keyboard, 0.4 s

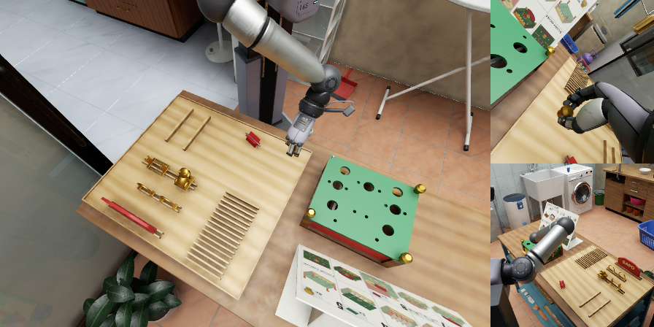R 132 598 373, -1 100 0, -59 -1 -81, 17, tips 12 22 104, 21 51 106, 5 53 105, -9 36 47. Base. Camera 748, -2 88 48, 100 3 0

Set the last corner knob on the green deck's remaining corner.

> d79 f4 w2 q6 x15
